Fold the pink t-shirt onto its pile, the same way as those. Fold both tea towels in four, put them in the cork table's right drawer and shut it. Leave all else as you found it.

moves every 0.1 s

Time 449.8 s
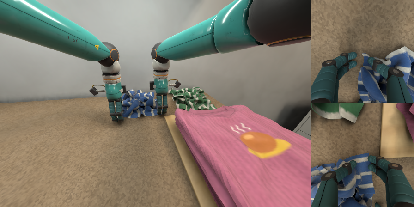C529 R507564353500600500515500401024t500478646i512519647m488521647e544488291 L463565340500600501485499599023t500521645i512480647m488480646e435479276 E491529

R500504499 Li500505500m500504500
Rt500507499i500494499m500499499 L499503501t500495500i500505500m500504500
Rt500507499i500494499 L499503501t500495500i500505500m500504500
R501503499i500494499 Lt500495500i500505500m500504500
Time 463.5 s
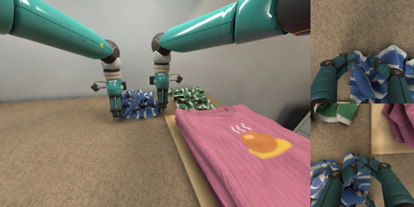C529 R507557349500600500515500401000t500493644i512502647m488507644e555485293 L462564344500600500485500599031t500525646i512477646m488476646e442481276 E491529

hold
Li500505500m500504500
L500501500t500494500i500506500m500506500
L500503500t500494500i500506500m500506500
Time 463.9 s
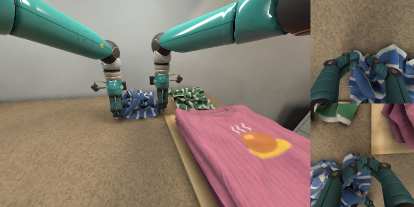C529 R507558349500600500515500401000t500493644i512502647m488507644e555485293 L462564344500600500485500599018t500518646i512483647m488482647e442482276 E491529

L500504500i500506500
L500503500t500494500i500506500m500506500
L500503500t500494500i500506500m500506500
L500503500t500494500i500506500m500506500
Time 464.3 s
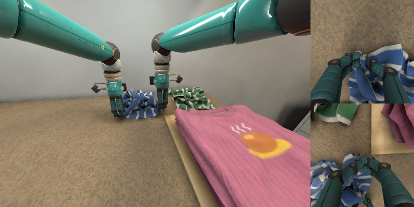C529 R507557349500600500515500401000t500493644i512502647m488507644e555485293 L462565344500600500485500599006t500512646i512489647m488488647e443483276 E491529

L500504499t500494499i500507499m500506499
Lt500493499i500507499m500506499
L500504500t500493499i500502499m500506499
Lt500498499m500505500
